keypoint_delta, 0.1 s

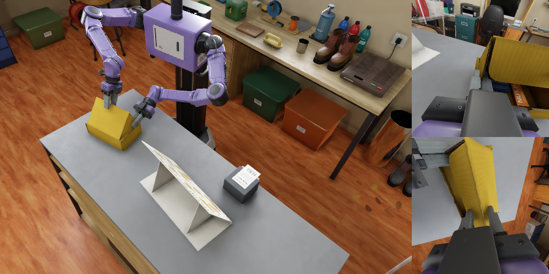R -408 1074 1133, -18 94 -29, -50 -35 -80, 35. L -297 1145 1074, -51 29 -81, -85 1 53, 6. Base. Camera 2065, 4 75 66, 100 -6 0

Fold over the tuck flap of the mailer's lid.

R508513514475487458485475474 L500500500504500498496500503 B500500500
